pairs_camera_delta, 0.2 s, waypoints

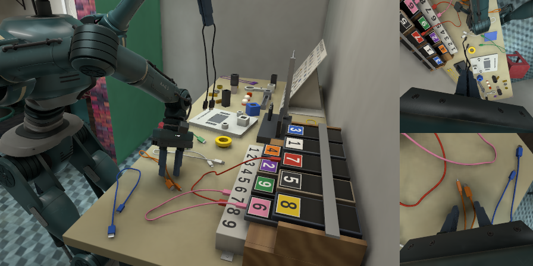R -88 111 841, -11 99 3, -82 -8 -57, 36. L 21 -292 762, 21 81 55, -53 -38 76, 2. Base. Camera 503, 1 -89 -45

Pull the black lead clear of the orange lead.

R: position x=+0 y=-20 z=-10 rotation rx=+0.1 ry=+0.2 rz=-0.3 | L: position x=-1 y=-1 z=+0 rotation rx=+0.0 ry=+0.0 rz=+0.0 grip=-2 | base forward=+0 left=+0 turn_left=+0.0
